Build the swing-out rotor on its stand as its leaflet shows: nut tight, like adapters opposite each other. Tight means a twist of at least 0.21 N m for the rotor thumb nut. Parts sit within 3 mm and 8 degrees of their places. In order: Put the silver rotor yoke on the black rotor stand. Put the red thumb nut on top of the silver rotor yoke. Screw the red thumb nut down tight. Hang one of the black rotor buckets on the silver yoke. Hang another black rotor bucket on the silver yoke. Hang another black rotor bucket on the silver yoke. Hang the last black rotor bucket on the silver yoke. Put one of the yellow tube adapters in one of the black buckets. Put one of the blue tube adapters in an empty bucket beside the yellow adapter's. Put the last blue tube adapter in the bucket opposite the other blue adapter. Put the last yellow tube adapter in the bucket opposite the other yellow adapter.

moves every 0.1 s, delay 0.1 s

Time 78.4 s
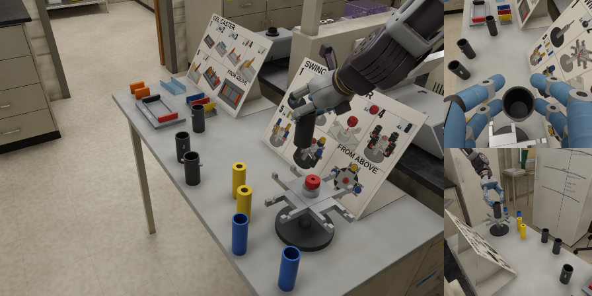C536 R548598431474570566593500537030t518477647i518523647m482527648r482473648e624484383

R513493449r500515495
R513501448500499499500m500485495r500516495
R513510448m500484495r500516495
R513516449500499500500m500483495r500517495
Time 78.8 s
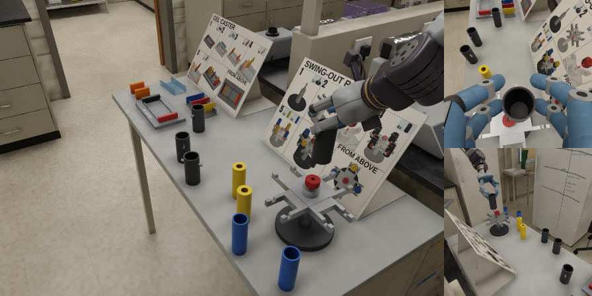C536 R554596409473570566593500538030t518477647i518523647m482527647r482474647e631480374

R512524453m500482495
R511529459m500481494r500518494
R507530471
R504526483m500480494r500519494
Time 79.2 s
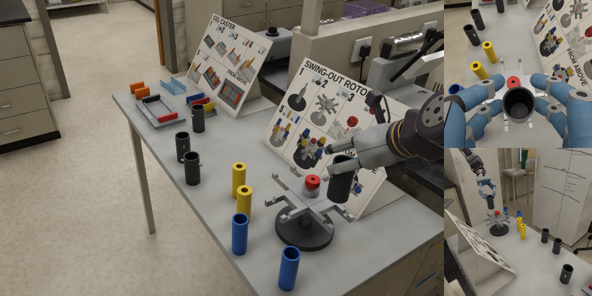C536 R558607390473570566592500538030t518477647i518523647m482527647r482474647e626483364

R502516493m500479494
Rm500479493r500520494
Rm500478493r500520493
R500500500m500477493r500521493
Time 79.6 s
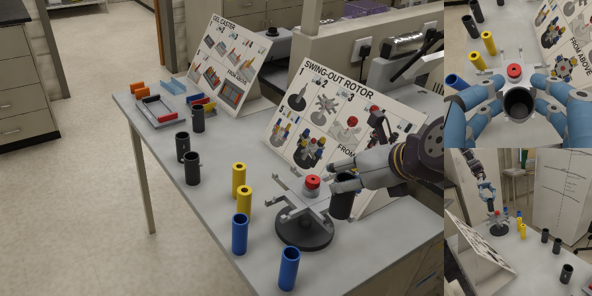C536 R559612387473570566592500538030t518477647i518523647m482527647r482474647e621486360

Rt500499500i500501500m500478493r500520493
R500502500501499500500t500495500i500505500m500481493r500517494
R500505500502499501500t500495500i500506500m500482493r500516494
R500508499502499501500t500496500i500504500r500515494
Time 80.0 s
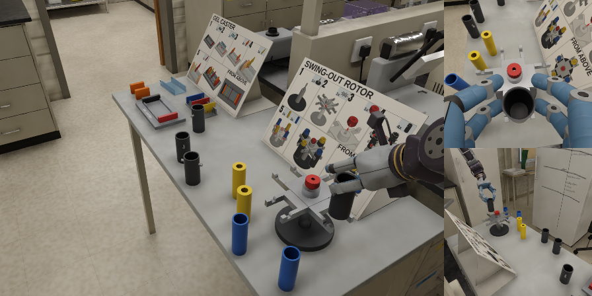C536 R559613387472570566592500539035t518474647i518526647m482527647r482473647e621487360

R500510499m500483494
R500514500
R500519500m500485495r500515495
R500523500
